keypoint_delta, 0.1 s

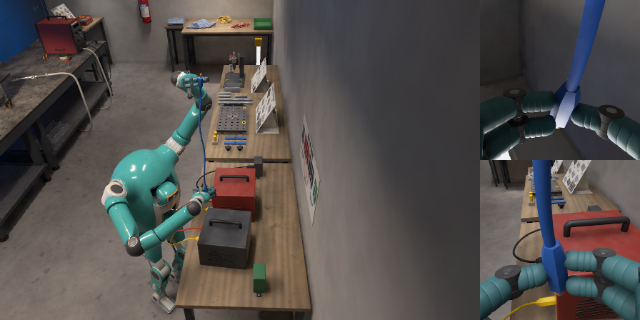R -191 1222 1359, 19 31 93, 98 -5 -18, 12, tips 0 -17 131, 12 10 130, -12 12 130. L -174 601 1334, 54 -29 -79, 84 9 54, 11, tips 0 17 131, 12 -11 130, -12 -10 131. Base. Camera 1565, -1 60 80, 100 1 0

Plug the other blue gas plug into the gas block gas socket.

R499500500512499498489500502t500523481i500484492m500482489 L499499500490500495508502506t500478483i500519486m500514492 B495473533
